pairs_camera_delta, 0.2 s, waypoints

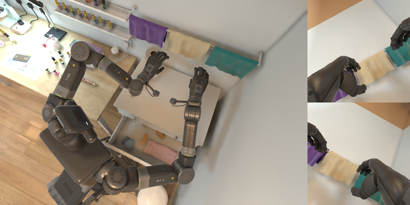R 212 -143 852, 11 -54 83, 25 -80 -55, 49, tips 15 15 124, 21 79 125, 4 79 125, -12 80 122, -28 82 109. L 58 -213 877, 53 -35 77, -29 78 56, 49, tips 15 -15 124, 21 -79 125, 4 -79 125, -13 -80 122, -28 -81 110. Base. Camera 1397, 5 -41 -91

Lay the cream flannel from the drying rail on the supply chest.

R: position x=+15 y=-53 z=-13 rotation rx=+5.7 ry=+2.5 rz=-0.2 grip=-1 thumb thumb_x=+0 thumb_y=+0 thumb_z=+0 index index_x=+0 index_y=-1 index_z=+0 middle middle_x=+0 middle_y=+0 middle_z=+0 ring ring_x=+0 ring_y=+0 ring_z=+0 little little_x=+0 little_y=+0 little_z=+0 | L: position x=+15 y=-53 z=-13 rotation rx=+5.0 ry=+2.6 rz=-1.4 grip=+1 thumb thumb_x=+0 thumb_y=+0 thumb_z=+0 index index_x=+0 index_y=+0 index_z=+0 middle middle_x=+0 middle_y=+0 middle_z=+0 ring ring_x=+0 ring_y=+0 ring_z=+0 little little_x=+0 little_y=+1 little_z=+0 | base forward=+0 left=+0 turn_left=+0.0
